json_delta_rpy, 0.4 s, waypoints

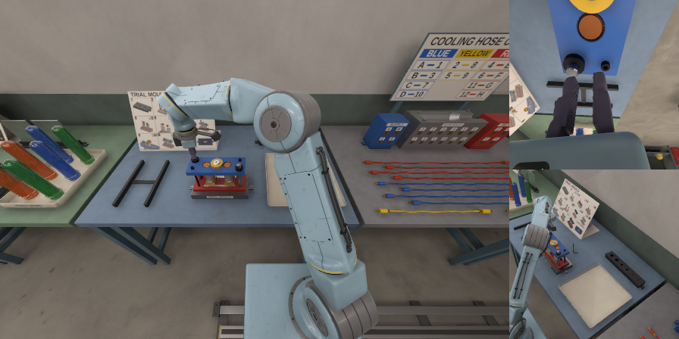R 474 404 207, 3 4 -100, -97 -26 -4, 18. Base. Head 0 47. Camera 20 185 617, 68 0 -73, 0 -100 0

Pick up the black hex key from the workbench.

{"arm": {"position": {"x": 24.5, "y": -8.3, "z": 2.9}, "rotation": {"roll": 3.5, "pitch": 1.4, "yaw": -31.6}}, "base": {"forward": 0.0, "left": 0.1, "turn_left": 0.0}, "head": {"pan": -0.1, "tilt": 0.0}}
